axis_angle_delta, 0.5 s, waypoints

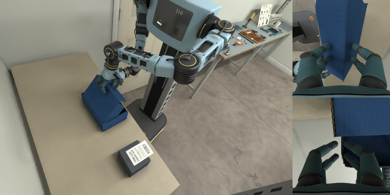R 403 -145 122, 97 -21 -7, 21 98 4, 13, tips 19 -15 131, 19 14 131, -19 14 130, -19 -14 130. L 453 -49 187, 11 -2 -99, 98 -16 11, 49, tips 19 32 131, 19 -33 132, -19 -34 131, -19 32 131. Base. Camera 832 366 811, -59 -29 -75, -64 74 21

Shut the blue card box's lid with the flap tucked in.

right position: -2.6 -4.5 0.1; rotation: 0.21 -0.97 0.10 0.4; gripper: 1.4; thumb: 0.0 0.0 0.0; index: 0.0 0.1 0.0; middle: 0.0 0.1 0.1; ring: 0.0 -0.1 0.1
left position: 0.9 -0.1 -2.3; rotation: 0.19 0.98 0.09 4.5; gripper: 4.9; thumb: 0.0 0.0 0.0; index: 0.0 0.0 0.0; middle: 0.0 0.2 0.0; ring: 0.0 0.1 0.0
base: 0.0 0.0 0.0
